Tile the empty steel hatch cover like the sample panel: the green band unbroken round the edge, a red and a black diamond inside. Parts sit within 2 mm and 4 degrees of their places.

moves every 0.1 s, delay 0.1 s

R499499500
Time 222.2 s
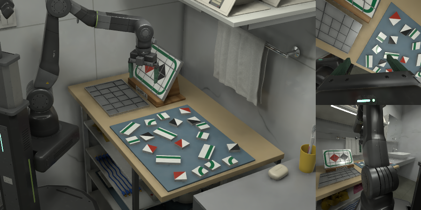C531 R489759739500600500591500459110e402670733

B498497500
B491490500
B483479500
B474469500
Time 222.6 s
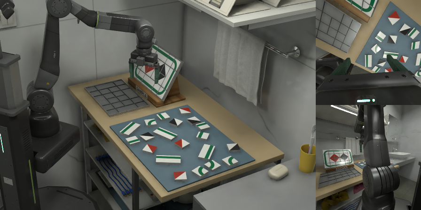C531 R491759734500600500591500459110e404670728

B468461500
B463456500
B460452500
R499500500 B460451500
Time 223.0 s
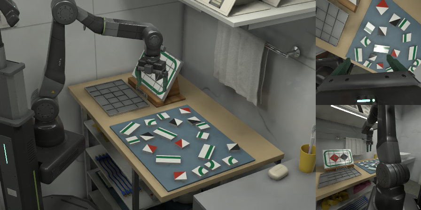C531 R500759716500600500591500459110e412670713

B461453500
B464457500
B469464500
B477472500
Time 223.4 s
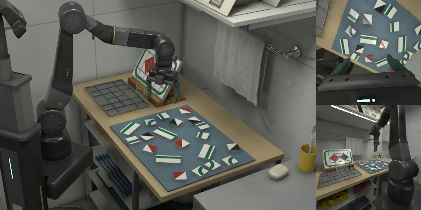C531 R513759691500600500591500459110e425670685

B485481500
B493491500
hold
hold
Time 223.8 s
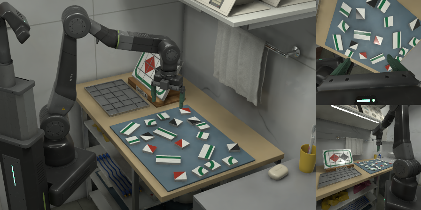C531 R515759685500600500591500459110e428670680

hold
hold
hold
hold
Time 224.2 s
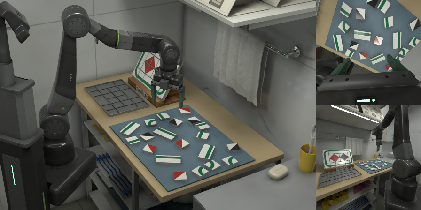C531 R515759685500600500591500459110e428670680

R497496505500498500460
R495494510500495500460
R491501518500492500460
R488511525500488500500
R486522531500485500500
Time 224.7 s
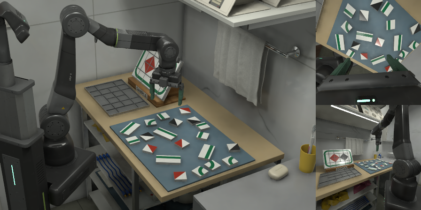C531 R513759689500600500594500465110e427669680

R484529535500483500467
R484533537500483499500
R484535536501483499500
R484537535501483500500
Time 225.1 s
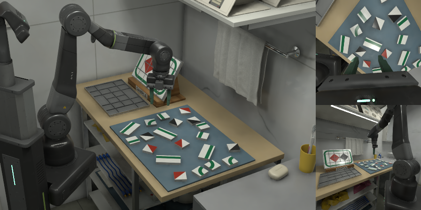C531 R507770704500600499599500489058e427670685

R485538533500484500500
R486538531500485500500
R487537528501487500500
R490533522501490500500
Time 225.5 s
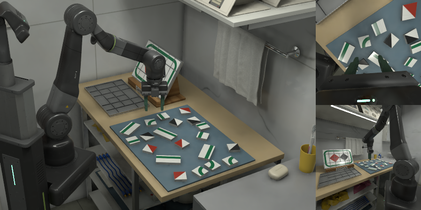C531 R501787718500600499599500513058e431672693

R492528516501492500500
R495521510501495500500
R497515505500498500500
R498507502
